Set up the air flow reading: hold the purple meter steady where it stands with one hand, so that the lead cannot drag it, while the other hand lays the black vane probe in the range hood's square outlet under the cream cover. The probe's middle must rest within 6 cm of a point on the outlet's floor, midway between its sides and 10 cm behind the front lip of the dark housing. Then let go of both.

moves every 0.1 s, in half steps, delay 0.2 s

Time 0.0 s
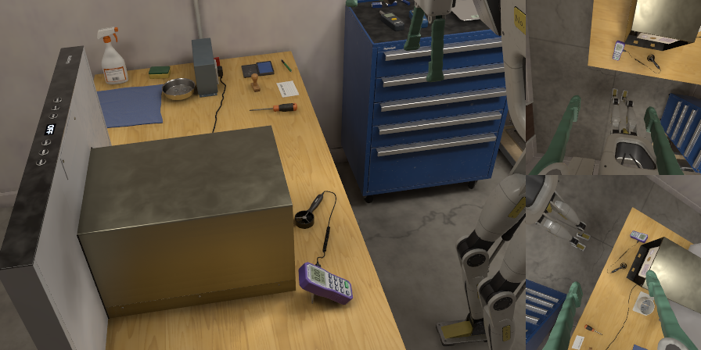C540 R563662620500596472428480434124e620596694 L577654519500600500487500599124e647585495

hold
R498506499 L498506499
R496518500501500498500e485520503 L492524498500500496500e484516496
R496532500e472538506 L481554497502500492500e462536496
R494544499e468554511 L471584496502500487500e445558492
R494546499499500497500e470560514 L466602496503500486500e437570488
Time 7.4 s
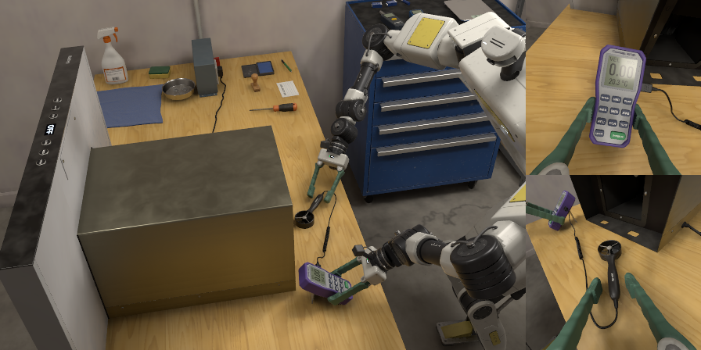C540 R529832616460556428413500549046e594744725 L530828514423564501501500600067e601732447

R500500500500500500460
R500500500500500500460
R500500500
hold
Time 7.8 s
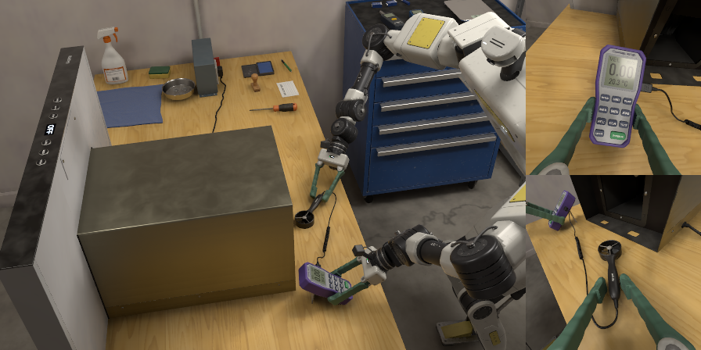C540 R529832616460556428413500549021e594744725 L530828514423564501501500600067e601732447

hold
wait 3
R500472496500504500500
R501446485500508500500e497472505
R504442462500518500500e488482494
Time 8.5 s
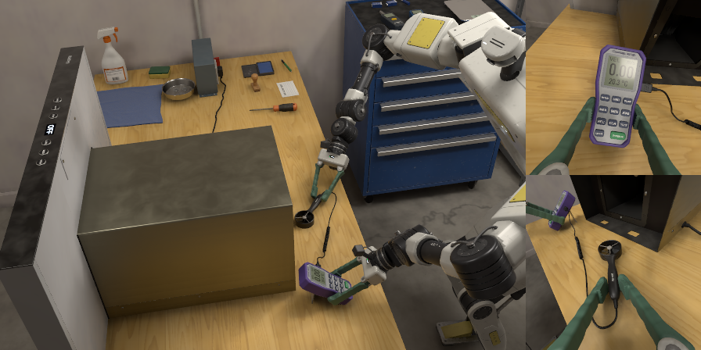C540 R530832616459556428413500549020e594744726 L530828514423564501501500600067e601732447

R507458438500528500500
R509478426500536500500
R508492423500538500500
R508498423500538500500
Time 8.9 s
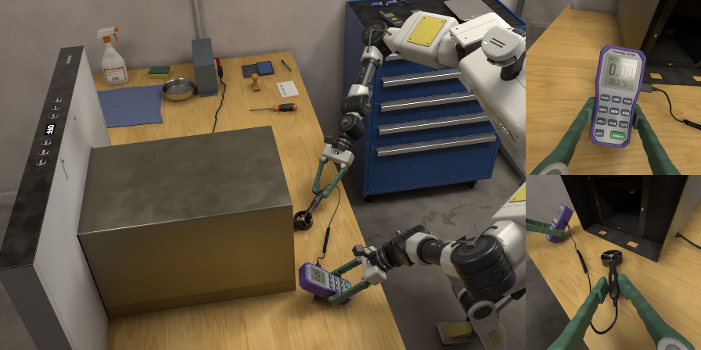C540 R530822607448556436422500563020e589744721 L530828514423564501501500600067e601732447

R507500425499538502500e446554408
R509500426499538502500e448556395
R506500427502538501500
R501500427502538501500
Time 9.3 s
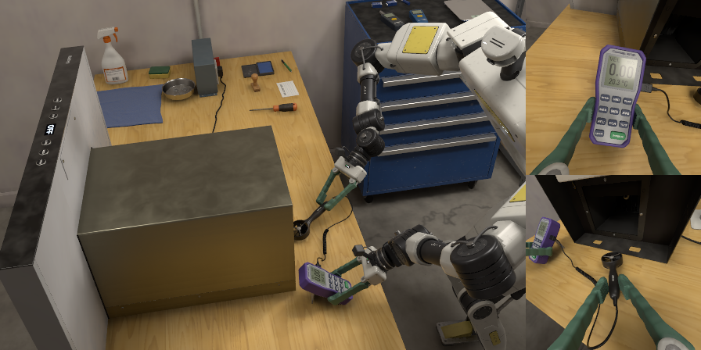C540 R532821590432556452443500582020e578755702 L530828514423564501501500600067e601732447

R496500428499538502500
R484502434499536502500
R474500440500534500500
R461500458500528500500 L499500502
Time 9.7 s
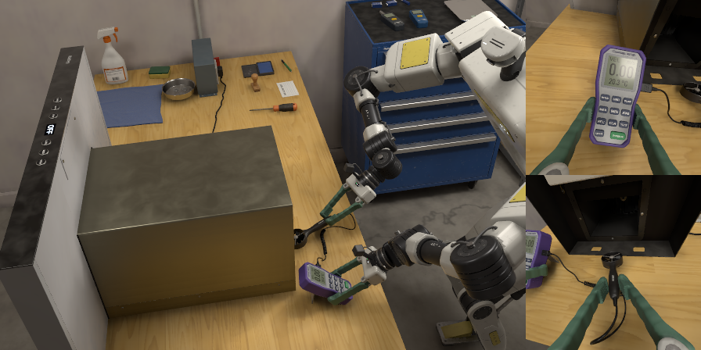C540 R532821575422556473468500595020e573769676 L530828514423564501501500600067e601732447

R439506474501520503500
R436512490500512504500
R455512495
R487500498499500502500
